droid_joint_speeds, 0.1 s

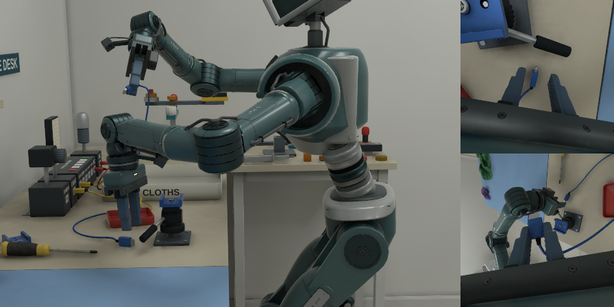R joints 88 -2 -56 74 -85 79 50, 441 189 341, -7 73 -68, 40 -61 -69, 20. L joints 56 67 -60 107 -99 97 28, 402 350 57, -9 1 -100, 15 99 0, 36. Torso joints 348. Base. Camera -89 1674 466, 19 -96 -18, -98 -19 -2

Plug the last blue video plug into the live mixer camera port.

[0.00, 0.00, 0.00, 0.00, 0.00, 0.00, 0.00, 1.00, -0.15, -0.06, -0.08, -0.07, -0.15, -0.20, -0.01, 0.68, 0.000, 0.000, 0.000, 0.00]
